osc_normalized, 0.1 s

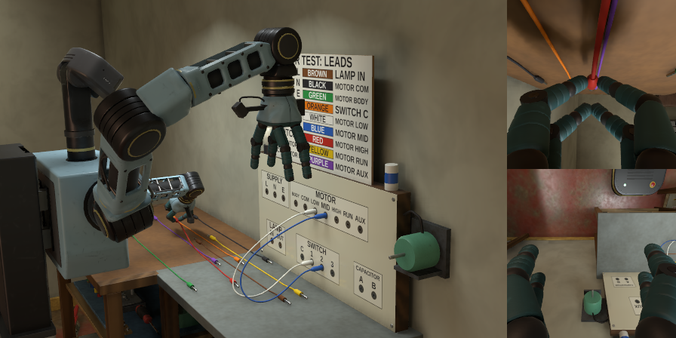R 320 -418 444, 0 0 -100, 0 100 0, 112, tips 19 -66 131, 19 66 131, -19 66 131, -19 -66 131. L 519 674 64, 1 77 -64, -100 1 0, 8, tips 18 13 130, 19 -11 130, -19 -7 130, -19 6 130. Base. Camera -278 -1462 691, 45 87 -20, 88 -47 -3

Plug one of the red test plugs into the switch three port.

[0.000, 0.000, 0.000, 0.000, 0.000, 0.000, -1.00, 0.000, 0.000, 0.000, 0.000, 0.000, 0.000, 0.000, 0.000, 0.000, 0.000, 0.000, 0.000, -0.012, 0.009, 0.002, 0.000, 0.000, 0.000, 1.00, 0.000, 0.000, 0.000, 0.000, 0.000, 0.000, 0.000, 0.000, 0.000, 0.000, 0.000, 0.000, 0.000, 0.000, 0.000]
